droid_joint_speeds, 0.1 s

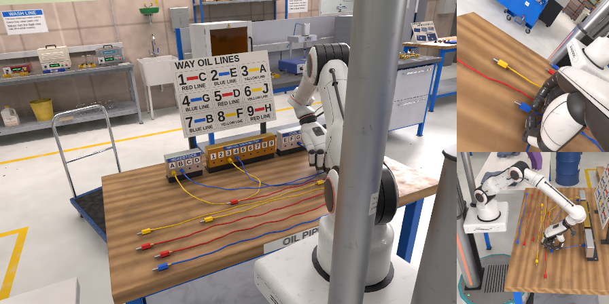R joints 30 47 75 -51 114 129, 489 -329 3, -2 -4 -100, -98 20 1, 2, tips 25 49 154, 25 84 157, 9 62 105, -14 57 94, -30 56 85. Torso joints 530. Base. Camera -312 472 590, 82 -41 -41, -47 -88 -6

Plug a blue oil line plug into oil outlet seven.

[-0.01, -0.08, -0.02, -0.07, 0.15, -0.09, 0.98, 0.000, 0.000, 0.000, 0.000, 0.000, 0.000, 0.000, 0.000, 0.000, 0.000, 0.000, 0.000, 0.000, 0.000, 0.000, 0.000, 0.000, 0.000, 0.00]
